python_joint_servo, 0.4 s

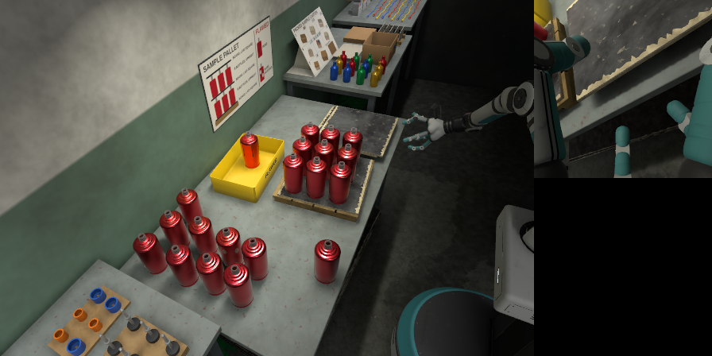R joints 70 62 76 84 57 48, 491 -592 110, 88 0 -47, -47 0 -88, 104, tips 0 -60 146, 111 -36 131, 35 48 147, -36 48 147, -113 -36 129. Torso joints 590. Base. Camera 443 770 1040, 38 -62 -69, -88 -46 -8
arm.servo_j([1.230, 1.087, 1.332, 1.464, 0.992, 0.841])
arm.gripper.move(0.104)
arm.move_thumb(0.000, -0.060, 0.146)
arm.move_index(0.111, -0.036, 0.131)
arm.move_middle(0.035, 0.048, 0.147)
arm.move_ring(-0.036, 0.048, 0.147)
arm.move_little(-0.113, -0.036, 0.129)
torso.move(0.590)
base.move(0.000, 0.000, 0.000)

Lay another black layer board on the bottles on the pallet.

arm.servo_j([1.222, 1.144, 1.255, 1.457, 0.989, 0.865])
arm.gripper.move(0.086)
arm.move_thumb(0.000, -0.049, 0.147)
arm.move_index(0.113, -0.037, 0.129)
arm.move_middle(0.029, 0.040, 0.147)
arm.move_ring(-0.029, 0.040, 0.147)
